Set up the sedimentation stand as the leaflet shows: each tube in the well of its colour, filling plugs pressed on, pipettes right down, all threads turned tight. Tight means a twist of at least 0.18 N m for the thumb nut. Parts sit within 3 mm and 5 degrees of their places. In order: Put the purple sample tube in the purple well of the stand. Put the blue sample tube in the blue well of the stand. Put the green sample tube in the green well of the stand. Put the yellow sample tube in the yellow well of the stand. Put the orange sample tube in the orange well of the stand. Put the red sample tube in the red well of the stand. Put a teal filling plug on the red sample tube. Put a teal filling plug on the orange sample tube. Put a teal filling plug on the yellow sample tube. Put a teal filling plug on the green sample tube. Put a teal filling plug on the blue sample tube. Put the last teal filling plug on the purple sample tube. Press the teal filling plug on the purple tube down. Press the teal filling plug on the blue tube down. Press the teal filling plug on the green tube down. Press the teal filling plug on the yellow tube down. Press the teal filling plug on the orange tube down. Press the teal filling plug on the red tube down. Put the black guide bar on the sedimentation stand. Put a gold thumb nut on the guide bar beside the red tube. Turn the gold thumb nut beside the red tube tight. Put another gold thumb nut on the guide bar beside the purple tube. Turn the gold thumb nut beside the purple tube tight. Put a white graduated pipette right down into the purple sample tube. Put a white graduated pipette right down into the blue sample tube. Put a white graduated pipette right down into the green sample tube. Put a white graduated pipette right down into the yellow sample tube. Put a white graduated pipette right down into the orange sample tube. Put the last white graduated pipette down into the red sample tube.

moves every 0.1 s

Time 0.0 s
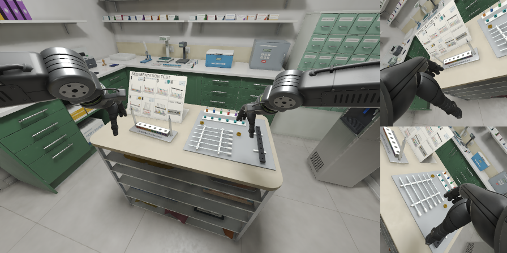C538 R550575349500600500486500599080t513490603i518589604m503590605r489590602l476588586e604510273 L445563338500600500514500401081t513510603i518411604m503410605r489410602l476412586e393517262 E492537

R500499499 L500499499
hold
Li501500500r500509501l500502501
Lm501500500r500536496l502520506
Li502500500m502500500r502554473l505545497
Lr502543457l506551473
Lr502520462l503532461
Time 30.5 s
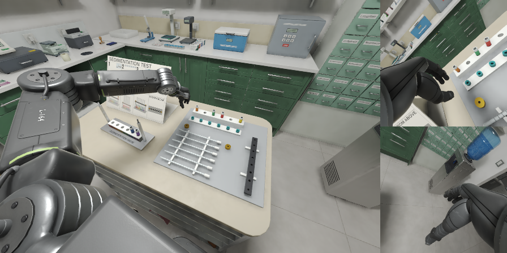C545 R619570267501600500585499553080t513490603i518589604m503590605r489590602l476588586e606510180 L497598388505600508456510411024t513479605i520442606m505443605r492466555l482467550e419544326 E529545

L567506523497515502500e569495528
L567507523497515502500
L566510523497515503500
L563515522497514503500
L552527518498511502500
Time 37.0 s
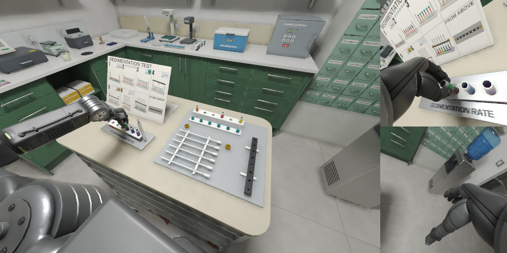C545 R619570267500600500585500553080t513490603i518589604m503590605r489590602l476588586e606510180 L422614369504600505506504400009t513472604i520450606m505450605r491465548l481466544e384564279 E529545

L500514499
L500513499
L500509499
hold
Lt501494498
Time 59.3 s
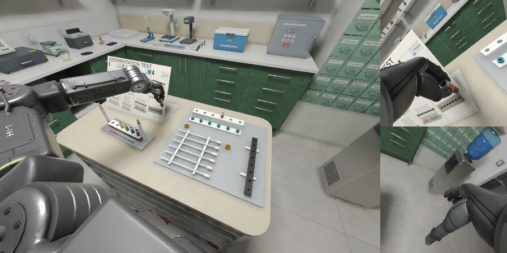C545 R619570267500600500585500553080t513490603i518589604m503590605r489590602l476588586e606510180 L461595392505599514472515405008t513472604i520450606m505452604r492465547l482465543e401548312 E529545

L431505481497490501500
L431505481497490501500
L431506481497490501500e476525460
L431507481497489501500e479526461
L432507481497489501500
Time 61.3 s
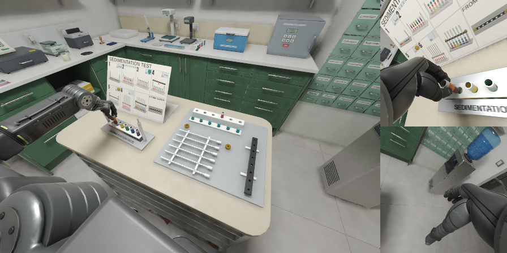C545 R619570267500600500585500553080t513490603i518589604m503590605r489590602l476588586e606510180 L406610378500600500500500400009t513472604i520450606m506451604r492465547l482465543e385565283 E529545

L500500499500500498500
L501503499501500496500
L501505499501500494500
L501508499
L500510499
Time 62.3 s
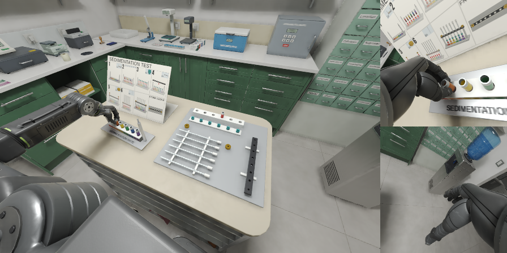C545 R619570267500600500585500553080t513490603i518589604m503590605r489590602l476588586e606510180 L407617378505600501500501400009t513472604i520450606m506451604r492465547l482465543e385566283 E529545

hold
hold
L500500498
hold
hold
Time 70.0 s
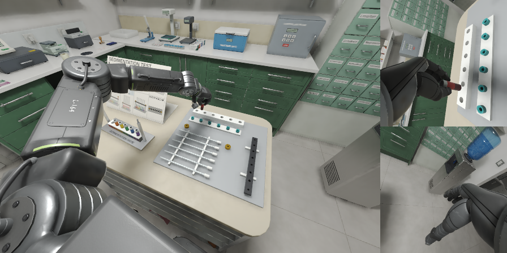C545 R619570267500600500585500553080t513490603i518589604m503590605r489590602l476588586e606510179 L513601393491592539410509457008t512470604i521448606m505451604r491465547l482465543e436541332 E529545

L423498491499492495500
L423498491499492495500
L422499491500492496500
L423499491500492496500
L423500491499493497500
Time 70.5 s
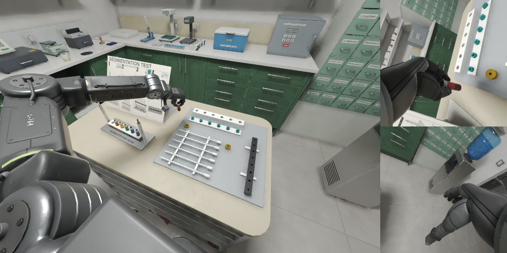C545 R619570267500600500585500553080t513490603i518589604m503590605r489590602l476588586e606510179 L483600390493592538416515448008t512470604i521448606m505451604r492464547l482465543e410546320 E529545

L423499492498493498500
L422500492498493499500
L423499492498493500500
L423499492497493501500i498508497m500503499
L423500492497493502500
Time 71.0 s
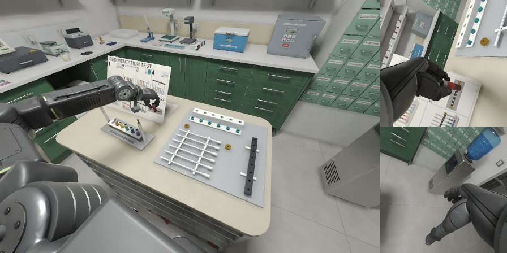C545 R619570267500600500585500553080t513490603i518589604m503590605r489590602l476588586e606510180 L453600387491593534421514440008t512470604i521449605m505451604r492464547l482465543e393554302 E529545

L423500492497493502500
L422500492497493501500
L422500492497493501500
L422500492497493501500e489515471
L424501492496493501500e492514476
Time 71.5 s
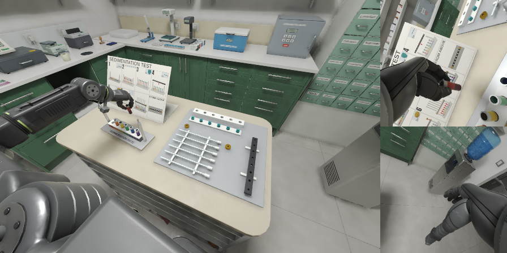C545 R619570267500600500585500553080t513490603i518589604m503590605r489590602l476588586e606510180 L422600384487595529427511432008t512470604i520449605m505451604r492464547l482465543e386561288 E529545

L427503492496494502500
L435508493496495503500
L449516494495496504500
L465522496495497504500
L481523497495498504500
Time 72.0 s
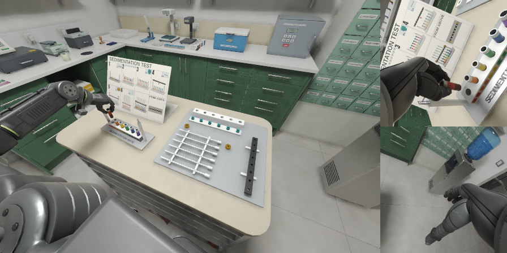C545 R619569267500600500585500553080t513490603i518589604m503590605r489590602l476588586e606510180 L400606382482596523431504428008t512470604i520449605m505451604r492464547l482465543e385563284 E529545

L492519498497499504500
L497512498498499503500
hold
hold
hold
hold
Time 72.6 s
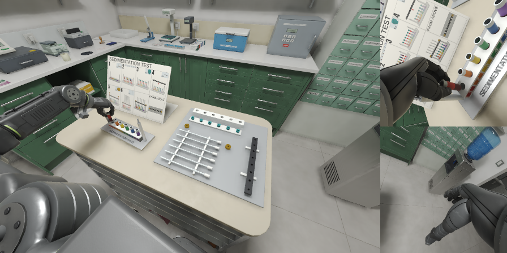C545 R619569267500600500585500553080t513490603i518589604m503590605r489590602l476588586e606510180 L399610382479596520432500427008t512470604i520449605m505451604r492464547l482465543e385562284 E529545

hold
hold
L501499499
L502499499
Lt503490497
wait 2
L500502499498500497500
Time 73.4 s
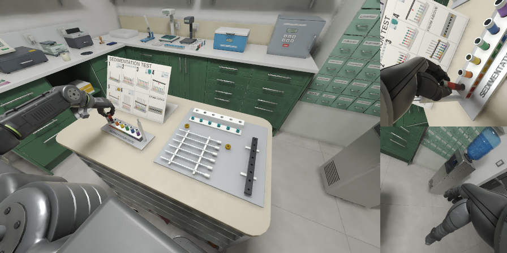C545 R619569267500600500585500553080t513490603i518589604m503590605r489590602l476588586e606510180 L399610382479596520432500427008t513471604i520449605m505451604r492464547l482465543e385562285 E529545

L499505500497500494500
L499507500
L499508500499500496500
L500510499
L500512499
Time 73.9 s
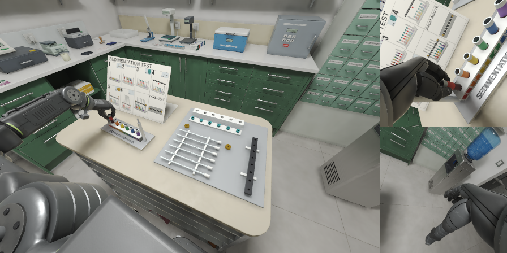C545 R619569267500600500585500553080t513490603i518589604m503590605r489590602l476588586e606510180 L399613382485597517432502427008t513471604i520449605m505451604r492464547l482465543e386562286 E529545

L500513499
L500513499
L500509498
L500505498
hold
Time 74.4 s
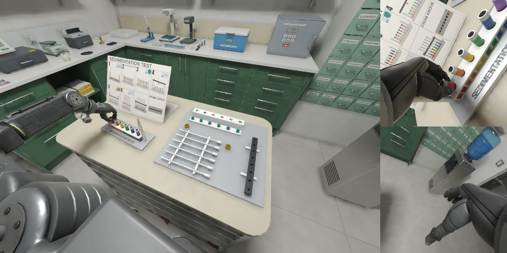C545 R619569267500600500585500553080t513490603i518589604m503590605r489590602l476588586e606510180 L399618382485597517432502427008t513471604i520449605m505451604r492464547l482465543e386562287 E529545

L500500499
hold
hold
Lt502493498i499506498m500502499
Lt501498500i500502500m500501500
Lt500501500i500499500m500499500
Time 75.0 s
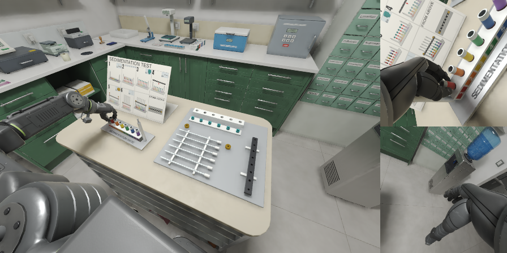C545 R619569267500600500585500553080t513490603i518589604m503590605r489590602l476588586e606510180 L399618383485597517432502427009t513471604i521448605m505451604r492464547l482465543e386562287 E529545

Lt500501500i500499500m500498500
Lt500501500i500498500m500498500
Lt500502500i500497500m500497500
Lt500506500i500495500m500494501r500501501l500501501
Li499496500l500500502
Li499498500r500502505l500501503
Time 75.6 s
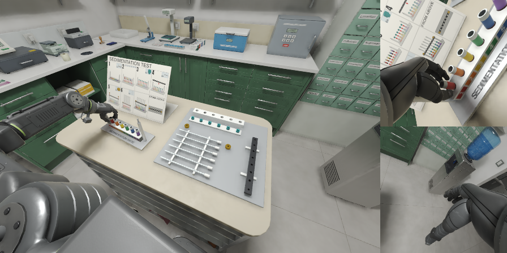C545 R619569267500600500585500553080t513490603i518589604m503590605r489590602l476588586e606510180 L399618383485597517432502427021t512477605i521443606m505445605r492465548l482465544e386562287 E529545

Lt500502500m500498500r500501504l501503504
Ll501502504
Lr500500502l500500503
L500498499l500500503
L500493499r500500502l500500502
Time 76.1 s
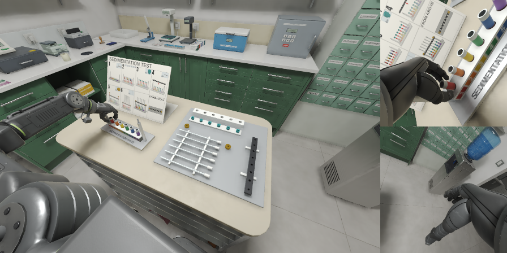C545 R619569267500600500585500553080t513490603i518589604m503590605r489590602l476588586e606510180 L399618383484597517432502427024t512479605i520442606m505443605r492466553l482467549e386562287 E529545

L500486499501500499500
L501475498502500497500r500500502l500500501e498504492
L505467498503500496500e498505492
L518462500504499495500e499504496
L534464503503499495500r500500501
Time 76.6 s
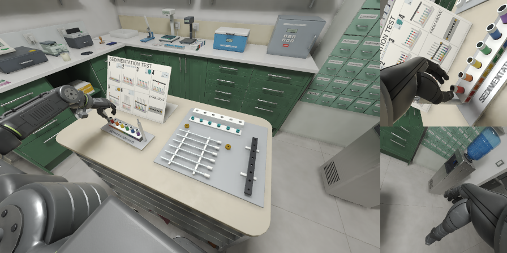C545 R619570267501600500585499553080t513490603i518589604m503590605r489590602l476588586e606510180 L401609383488597520432507427024t512479605i520442606m505443605r492466555l482467551e385564285 E529545

L550474506502498495500
L561485507500497495500
L568493508499497495500
L570497507499498495500
L570498507499498495500
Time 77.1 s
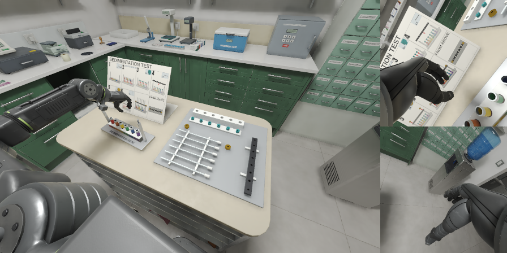C545 R619570267500600500585500553080t513490603i518589604m503590605r489590602l476588586e606510180 L424603386493598520435511425024t512479605i520442606m505443605r492466556l482467551e387560291 E529545

L570499507499498495500
L570499507499498494500
L570500507499497494500
L570501507499497495500
L570502507499497495500
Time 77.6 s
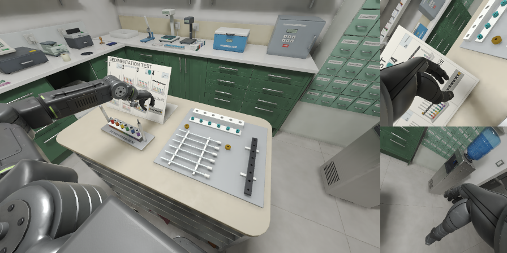C545 R619570267500600500585500553080t513490603i518589604m503590605r489590602l476588586e606510180 L452603389499598518439514422024t512479605i520442606m505443605r492466556l482467551e394554304 E529545

L570505507499498495500
L569507507499498495500
L568512507498498496500e544486540
L568515508496497497500e548489539
L567517509494497499500e557490540
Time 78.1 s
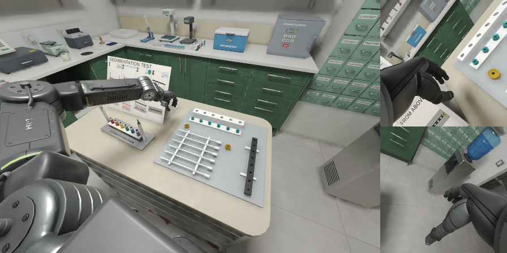C545 R619570267501600500585499553080t513490603i518589604m503590605r489590602l476588586e606510180 L479607393504599515442514420024t512479605i520442606m505443605r492466556l482467551e410548319 E529545

L566520508491497501500
L560525508490497502500
L550531506490498503500
L535535504492498503500
L520535502
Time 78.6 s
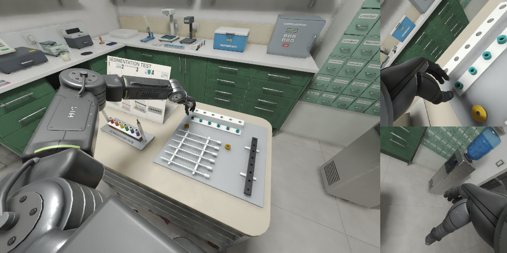C545 R619570267500600500585500553080t513490603i518589604m503590605r489590602l476588586e606510179 L502617395501600502445502417024t512479605i520442606m505443605r492466556l482467551e432548332 E529545

L508529501
L502522500
hold
L499506499
hold
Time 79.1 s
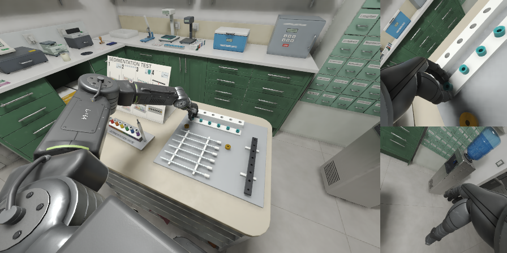C545 R619570267500600500585500553080t513490603i518589604m503590605r489590602l476588586e606510179 L504626396500600500445500416024t512479605i520442606m505443605r492466556l482467551e437552333 E529545

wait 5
L499500499
hold
hold
L499499499t500495500i500506500m500504500
hold
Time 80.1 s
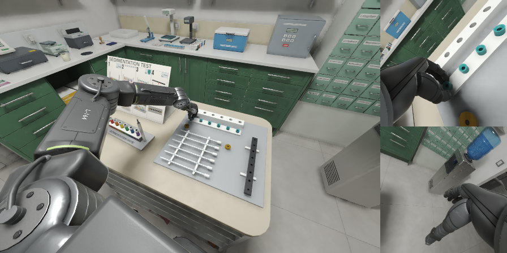C545 R619570267500600500585500553080t513490603i518589604m503590605r489590602l476588586e606510179 L504626396500600500445500416019t512477605i520445606m505444605r492466556l482467551e437552333 E529545

Lt500495500i500506500m500504500
Lt500499500i500502500m501500500
Lt501494498i500504499m500502499r500500499l500500499
Lt501490497i499505498m500504499r500500497l500500498
Lt501488496i499506497m500505498l501500498
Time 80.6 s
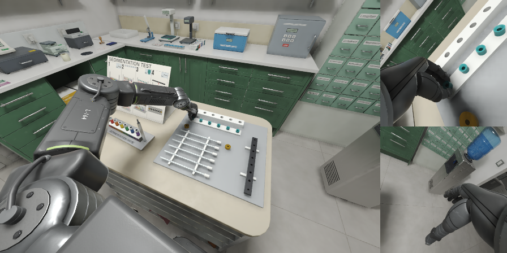C545 R619570267500600500585500553080t513490603i518589604m503590605r489590602l476588586e606510179 L504626396500600500445500416011t512472604i520448605m505449604r492466554l482467549e437552333 E529545

Lt501490497i499507498l501500498
L499495499i499508498r500500498l501500498
L499489499t502493498i499507498r500500498
L497479499t502494499i499506498m499501500r500500498l500500498e495489498
L493468498502501499500r500500498l500500498e488485496
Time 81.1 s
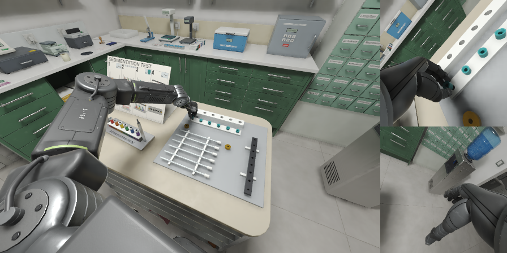C545 R619570267500600500585500553080t513490603i518589604m503590605r489590602l476588586e606510179 L503622396500600501445500416011t512473604i521449605m505449604r492466551l483467546e436551333 E529545

L482463496505503498500t502493498i498505498r500500498e473485490
L466462493509506496500r500499498l500500498e454489481
L450466491512508495500t502492497m500502499l500499498e439495471
L440471489513509494500t502491497i499507498r500499498e435502465
L434476488511510496500t502490497i499508498m500503499
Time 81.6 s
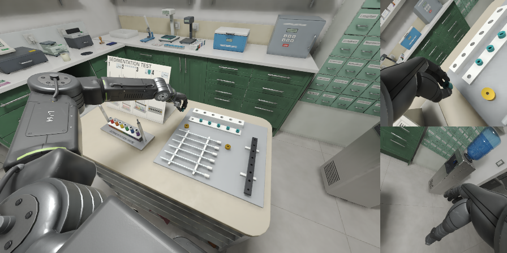C545 R619570267500600500585500553080t513490603i518589604m503590605r489590602l476588586e606510179 L488609394506599514439515422011t512472604i520448605m505449604r492465548l482466544e418547325 E529545

L432480488509510498500r499499499l500499499
L431483489507510500500
L431487489505510500500
L430490489504510501500
L429494489504510501500
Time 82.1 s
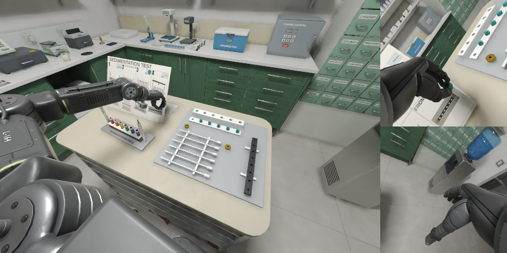C545 R619570267500600500585500553080t513490603i518589604m503590605r489590602l476588586e606510180 L461604390509597521429521433010t512472604i520448606m505450604r491465547l482465543e398552308 E529545

L429496489504510502500
L428498489504510502500e479516465
L429499489503509502500e483517470
L429499489503509502500
L429500489503509502500
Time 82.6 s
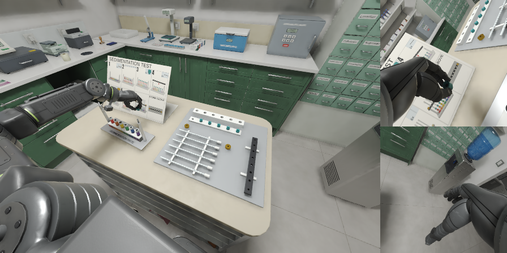C545 R619570267500600500585500553080t513490603i518589604m503590605r489590602l476588586e606510180 L432602386509596525420522444010t512472604i520448606m505450604r491465547l482465543e389558294 E529545

L429500489504509501500
L430500489504509501500
L432500489503509502500
L439503490502508503500
L449508492501507504500
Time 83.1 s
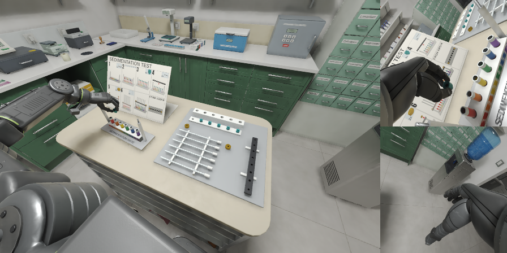C545 R619570267500600500585500553080t513490603i518589604m503590605r489590602l476588586e606510180 L406603383510595528414523455010t512472604i520448606m505450604r491465547l482465543e387561289 E529545

L464512494500505506500
L479514497499503506500
L490512498498501506500
hold
hold
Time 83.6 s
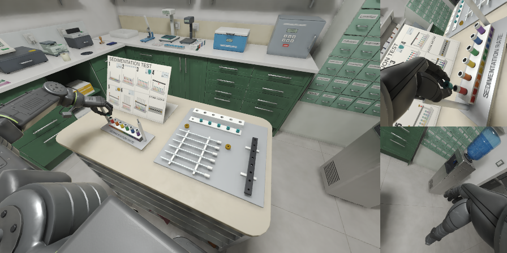C545 R619570267500600500585500553080t513490603i518589604m503590605r489590602l476588586e606510180 L399608382505596526411517457010t512472604i520448606m505450604r491465547l482465543e388561291 E529545

Lt501491498i499508497r500499499
hold
hold
hold
L501499499
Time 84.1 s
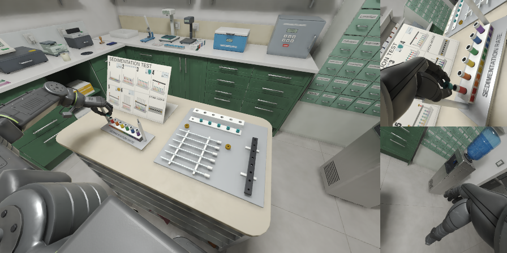C545 R619570267500600500585500553080t513490603i518589604m503590605r489590602l476588586e606510180 L399608382504596526411516457010t512473604i520449605m505450604r491464547l482465543e388561291 E529545

L502499499t502492497i499506498m500501499
Li499505498
Lt502493498
Lt502491498i498507498
Lm500503499
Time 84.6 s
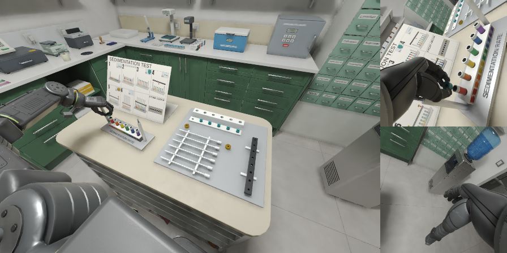C545 R619570267500600500585500553080t513490603i518589604m503590605r489590602l476588586e606510180 L399608382504596526411516457011t512472604i520449605m505449604r491464547l482465543e388560291 E529545

Lt502490497
Li499508497
L500499498500500499500
L500501498498501498500
L500504497497501496500
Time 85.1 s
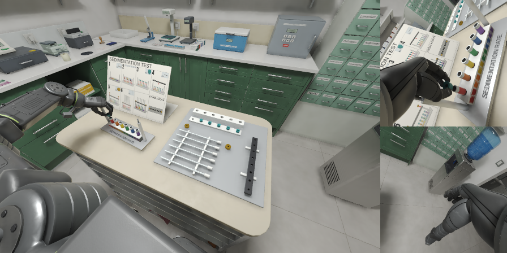C545 R619570267500600500585500553080t513490603i518589604m503590605r489590602l476588586e606510180 L399609382506597525411516457010t512472604i520449605m505450604r491464547l482465543e388560291 E529545

L500504498497501496500
L500504498
L499503497
Lt503489497
L499501496
